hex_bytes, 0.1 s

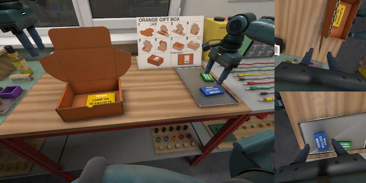R 343 306 434, 0 100 -1, -19 1 98, 73. L -357 172 410, 5 100 0, 16 -1 -99, 46. Base. Camera 1210, 0 68 74, 100 0 0

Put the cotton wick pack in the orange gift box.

7AF7F68038008008005DD80080080080080080093E800800800
